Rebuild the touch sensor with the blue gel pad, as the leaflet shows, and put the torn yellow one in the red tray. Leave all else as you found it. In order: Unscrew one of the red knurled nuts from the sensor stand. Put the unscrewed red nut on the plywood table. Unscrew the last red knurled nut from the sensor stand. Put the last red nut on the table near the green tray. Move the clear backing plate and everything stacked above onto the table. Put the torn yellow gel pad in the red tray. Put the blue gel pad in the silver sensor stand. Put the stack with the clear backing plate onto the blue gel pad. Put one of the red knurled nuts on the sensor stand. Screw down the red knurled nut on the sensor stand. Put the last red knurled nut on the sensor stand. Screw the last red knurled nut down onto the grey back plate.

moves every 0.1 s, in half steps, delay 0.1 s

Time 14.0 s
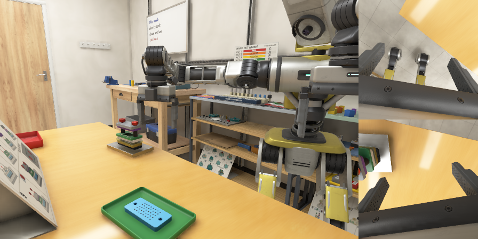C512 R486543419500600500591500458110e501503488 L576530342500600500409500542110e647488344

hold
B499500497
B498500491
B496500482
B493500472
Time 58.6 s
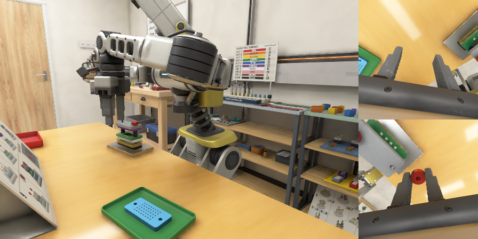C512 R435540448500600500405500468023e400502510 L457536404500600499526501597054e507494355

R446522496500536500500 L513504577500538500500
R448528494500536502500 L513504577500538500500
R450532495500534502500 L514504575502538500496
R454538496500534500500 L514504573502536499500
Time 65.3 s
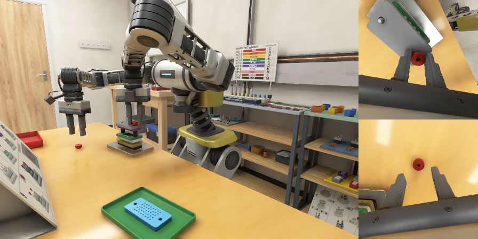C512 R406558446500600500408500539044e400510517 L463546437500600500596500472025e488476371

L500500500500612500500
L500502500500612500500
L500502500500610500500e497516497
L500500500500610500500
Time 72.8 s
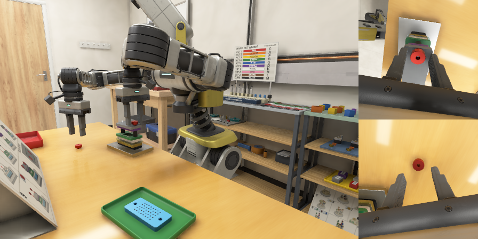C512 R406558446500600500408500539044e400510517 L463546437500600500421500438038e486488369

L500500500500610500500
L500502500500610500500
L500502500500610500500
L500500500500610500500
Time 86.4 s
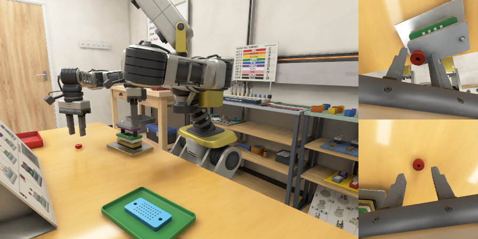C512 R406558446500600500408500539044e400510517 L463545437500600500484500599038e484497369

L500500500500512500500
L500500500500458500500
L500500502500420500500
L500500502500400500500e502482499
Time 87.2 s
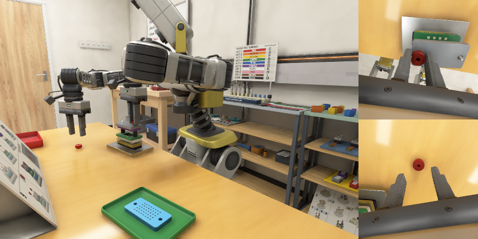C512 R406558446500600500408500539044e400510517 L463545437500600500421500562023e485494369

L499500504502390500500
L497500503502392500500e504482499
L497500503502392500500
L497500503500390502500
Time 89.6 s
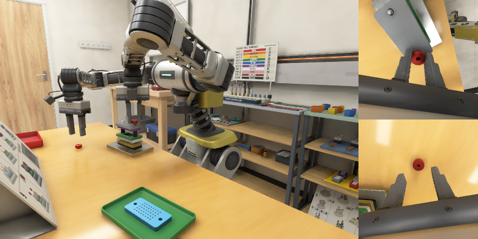C512 R406558446500600500408500539044e400510517 L463545437500600500600500510022e489475371

R504496501500506500500 L498482500500500500500
R508490500500514500503 L499468494500502500500
R516482500500522500500 L506474473500512500500
R523476497500530500500 L512490449500522500500
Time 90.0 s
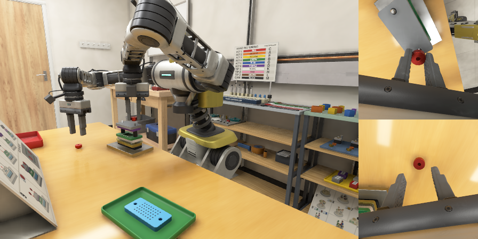C512 R407557446500600500410500544047e400510517 L463541437500600500600500509022e490474371

R525472498500534500500 L518500432500530498500
R527472498500536500504 L518506424500536498500
R529472500500536500500 L518508422500538500500
R527470498500536500500 L518512422498536500500
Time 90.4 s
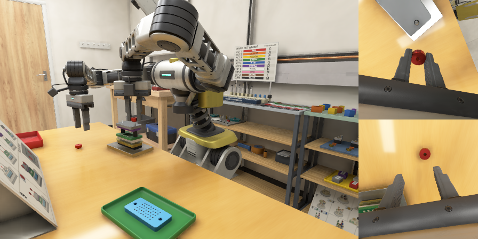C512 R412552445500600500423500564051e400508516 L466540423500600501599500487022e502478361

R527472498502536500500 L517518428498536500500e569524469
R529474500502536500504 L514526431500538500500
R529474498500536500500e498470491 L513534433500538500500
R529476498500536500500e499462496 L515544436498536500500
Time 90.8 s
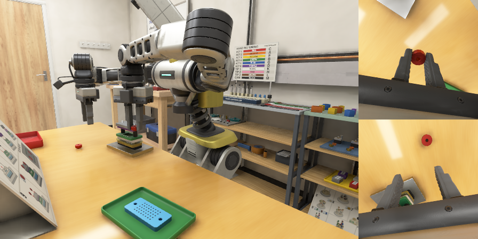C512 R419546445500600500444500583055e400506513 L469544407500600501592500460022e518485354

R531480499500536498500e502468492 L514554440498536501500
R533482499500538498505e503482488 L512558447500536502500e547536490
R533484499500538500500 L510556455500532500500
R533484499500536500500 L508552465500528500500
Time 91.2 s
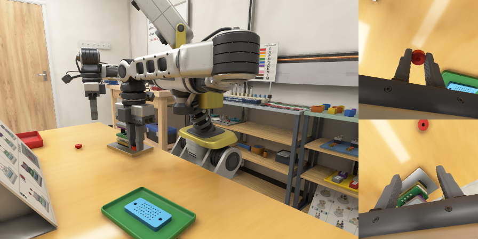C512 R425541445500600500469500595060e400499511 L472555394500600500578500437022e530493350

R533490499500536500500 L505556479500516500500
R535490498500536500504 L500554490
R537492498500536500500 L501542496
R537494498500536498500 L500528500
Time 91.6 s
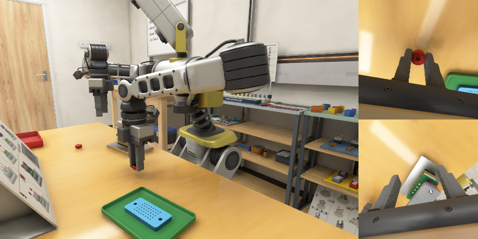C512 R433538445500600500496500600064e401497508 L473567389501600500569500427022e532499350

R537496498500536498500 L500514500
R537498498500538500505
R539500499500538500500 L500500500
R539500499500536500500
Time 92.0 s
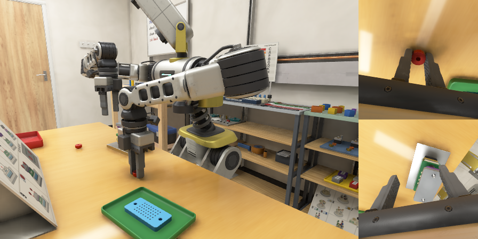C512 R441537444500600500524500597069e402495503 L473571389500600500569500428022e532500350

R542500497500536500500e507482477
R540500497500536500504
R537500498500534500500
R535500500500532498500
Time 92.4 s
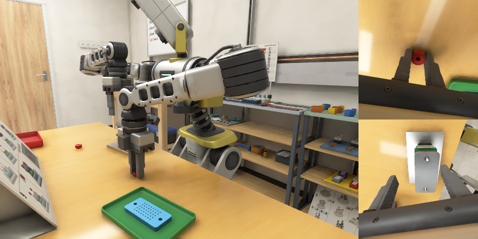C512 R450537444499600500550500587073e404492498 L473571389500600500569500428022e532500350

R525500500500524498500
R516500500500516500500
R508500500
hold
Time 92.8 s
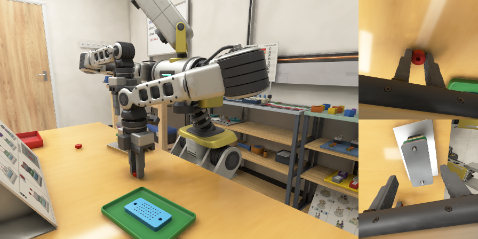C512 R456537444500600500565500576073e405490494 L473571389500600500569500428022e532500350

hold
R500514498 L500500500500500500522
R499532498
R498548500
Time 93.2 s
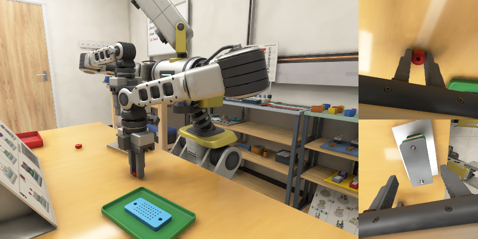C512 R456538443500600500566500576073e405491494 L473571389500600500569500428031e532500350

R500556502
R500560500
R500560500
R500558500
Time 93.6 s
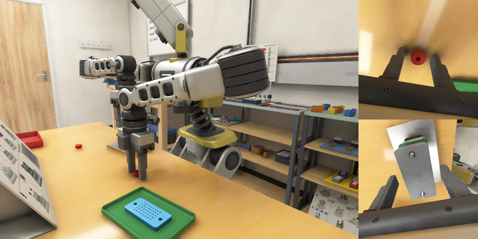C512 R456550443500600500565500576073e404498494 L473571389500600500569500428044e532500350

R500554500
R500542500
R500528500
R500514500
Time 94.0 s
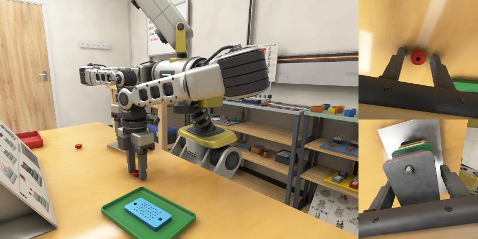C512 R456561443500600500565500576073e404504493 L473571389500600500569500428044e532500350

hold
hold
R500498500500500500460
R500500500500500500460
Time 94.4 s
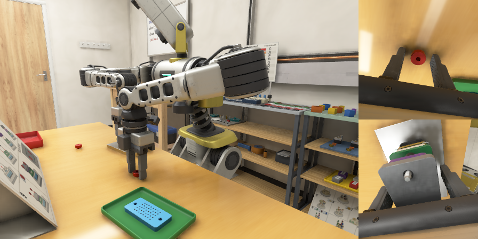C512 R456563443500600500565500576073e404505494 L473571389500600500569500428044e532500350

R500500500500500500460
R500500500500500500490
R500500500500500500490
R500500500500500500490
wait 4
R500484500 L500482500
R500466500 L500462500500502500500
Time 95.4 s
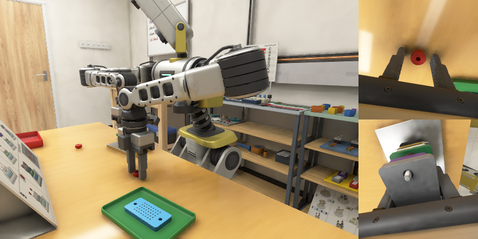C512 R456563443500600500565500576053e404505494 L474571389500600500569500428044e532500350

R500444500 L500452500500514500500
R500426500e500456502 L500452498500528500504
R500418500e501448502 L502454492500536500500
R498422500500500500500 L506460485500538500500
